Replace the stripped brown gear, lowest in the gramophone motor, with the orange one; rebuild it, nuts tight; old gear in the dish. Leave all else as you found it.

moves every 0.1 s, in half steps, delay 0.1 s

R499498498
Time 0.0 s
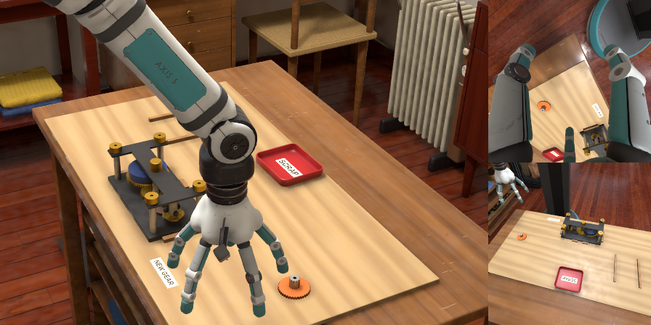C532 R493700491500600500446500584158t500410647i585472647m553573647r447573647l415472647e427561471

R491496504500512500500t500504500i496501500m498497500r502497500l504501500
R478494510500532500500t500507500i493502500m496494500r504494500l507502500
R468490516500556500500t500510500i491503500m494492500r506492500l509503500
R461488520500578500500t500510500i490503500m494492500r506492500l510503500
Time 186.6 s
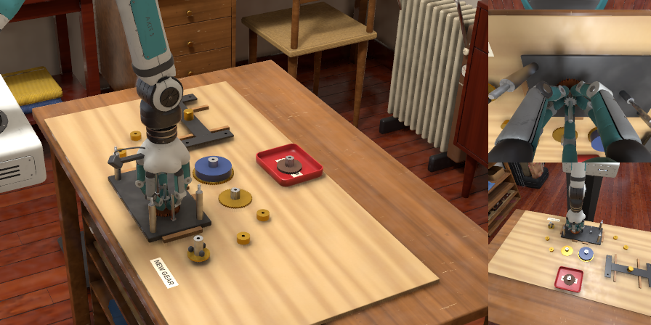C532 R460733590500600500546500589019t500484646i516495646m511514646r490514646l485496646e435573574

Ri502499501m501502501r498502501l496498501
hold
Rm499499500
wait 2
R499482498
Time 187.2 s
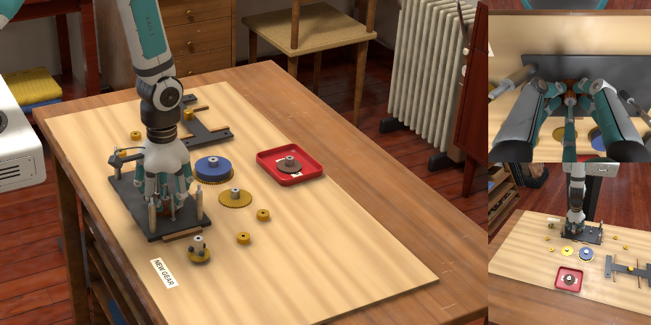C532 R460733590500600500546500589030t500478646i521493647m513519647r486519647l478493646e435573574

R499464498
R499450496
R499446496l501500500
R499444498
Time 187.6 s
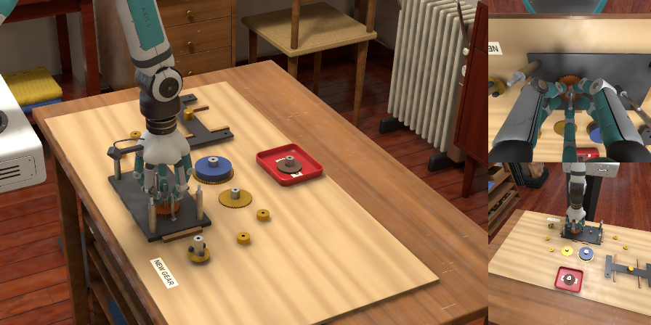C532 R460728590500600500546500589029t500478646i521493647m513518647r486519647l478493646e430568571

R501448496
R507458483
R516470467
R530482440
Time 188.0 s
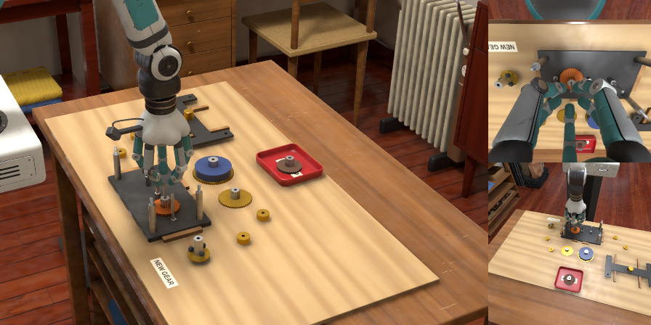C532 R460716589500600500546500589029t500478646i521493647m513518647r486519647l479493646e423562565

R542492418
R546500405
R547508403
R545516407
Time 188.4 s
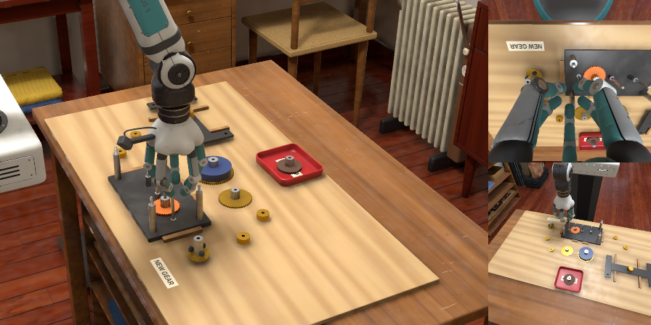C532 R467714576500600500546500589029t500478646i521493647m513518647r486519647l479493646e425561557

R541522414
R531526436
R517524461
R507514483
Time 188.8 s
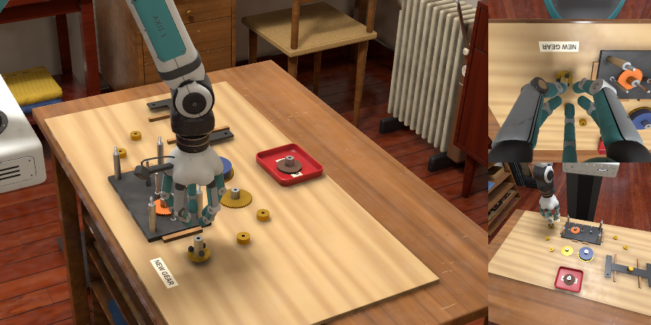C532 R477719556500600500546500589029t500478646i521493647m513518647r486519647l479493646e433564548

hold
hold
hold
hold
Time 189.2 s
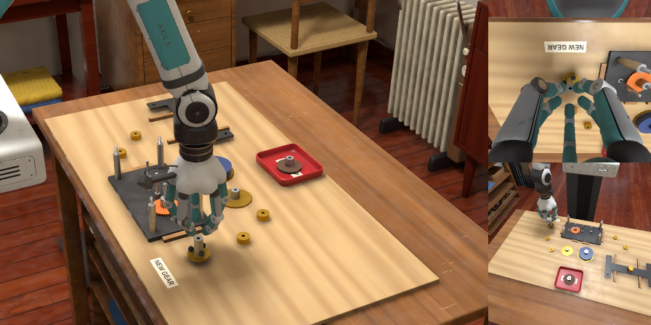C532 R478720554500600500546500589029t500478646i521493647m513518647r486519647l479493646e435566548

hold
hold
R498500499
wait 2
R498498499
hold
R500506500
R500518500
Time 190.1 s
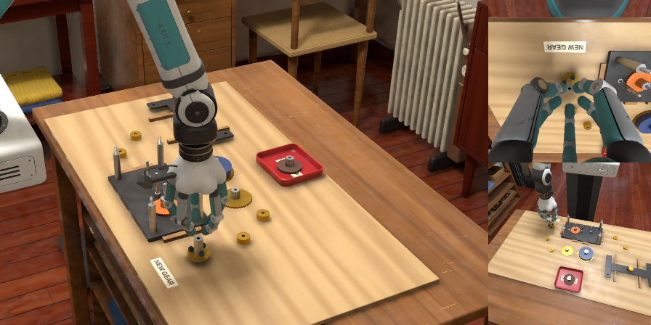C532 R478721554500600500546500589029t500478646i521493647m513518647r486519647l479493646e435566548

R500532500
R498540499
R498536499
R501524498
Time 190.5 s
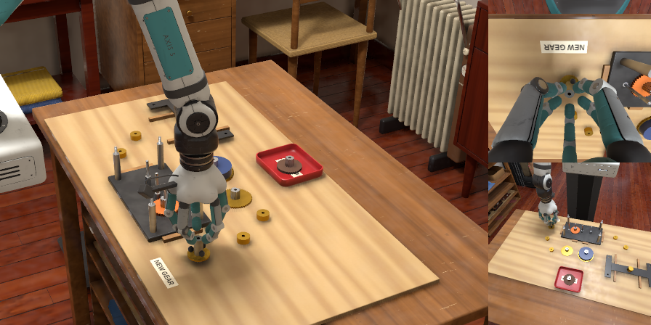C532 R478726554500600500546500589029t500478646i521493647m513518647r486519647l479493646e441570549

R499512498
hold
R498500499
Rt500501500i498501500m499499500r502498499l501501500
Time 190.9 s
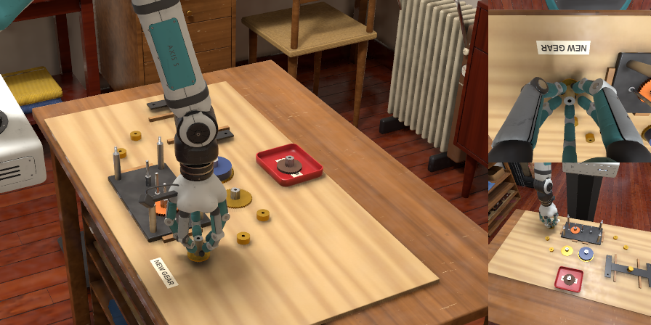C532 R478731554500600500546500589029t500478646i521493647m513518647r486519647l479493646e443573549

Rt500504500i495502500m497496500r503495499l504502500
Rr503495500
Rt500504500i495502500m497496500r503496500l504501500
Rt500504500i495502500m497496500r503496500l505501500
Rt500504500i495502500m497496500r503496500
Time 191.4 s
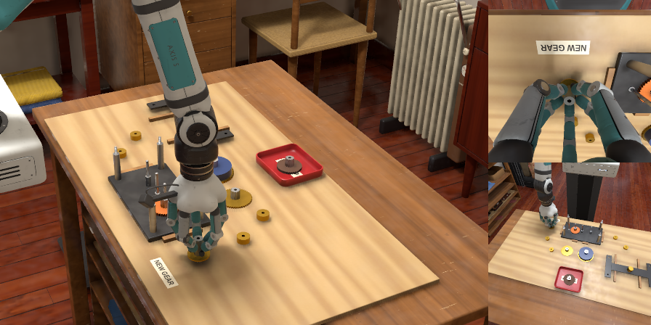C532 R478731554500600500546500589021t500482646i517495647m511515647r489514647l482495646e443573549

Rt500504501i494502500m497495500r503496500l505501500
Rt500499500i499500499m497495500r500500499l503501500
Rt500504497i492502495m496494496r505494495l506502496
Rt500513492i480506486m489485487r512484487l518506488
